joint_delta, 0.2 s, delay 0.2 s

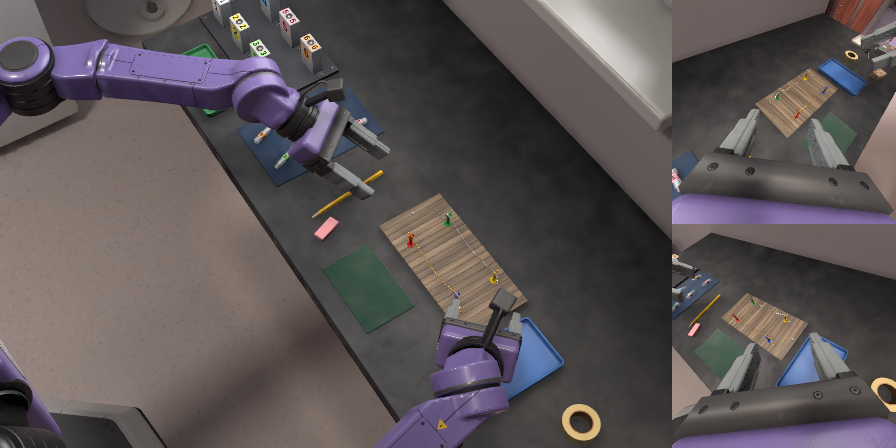R joints 115 70 61 79 119 51 -59, 654 -403 882, 63 46 -62, 59 -81 0, 70. L joints 91 8 90 58 90 43 -25, 691 -118 879, 44 -68 -59, -84 -54 0, 67. Torso joints 578. Camera 179 -735 2010, 31 43 -85, 79 -62 -3

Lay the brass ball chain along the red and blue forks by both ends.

R509504500499494513498500 L504510504509504507492503
